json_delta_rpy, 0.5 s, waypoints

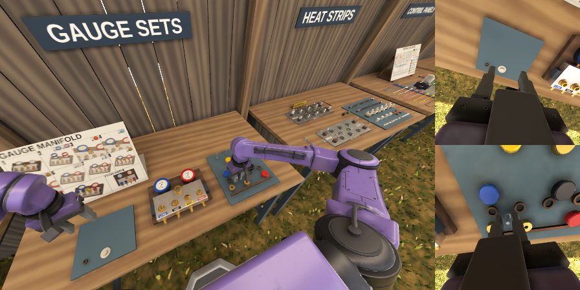R 429 -266 34, 0 0 -100, 6 -100 0, 22. L 427 305 143, 0 0 -100, 19 -98 0, 50. Base. Camera 124 -32 644, 64 -28 -72, -40 -92 0

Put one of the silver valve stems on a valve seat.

{"right": {"position": {"x": 0.6, "y": -0.1, "z": -1.2}, "rotation": {"roll": 0.0, "pitch": -0.1, "yaw": 0.0}, "grip": 0.00}, "left": {"position": {"x": 0.1, "y": 0.4, "z": 0.2}}, "base": {"forward": -0.1, "left": 0.0, "turn_left": 0.0}}
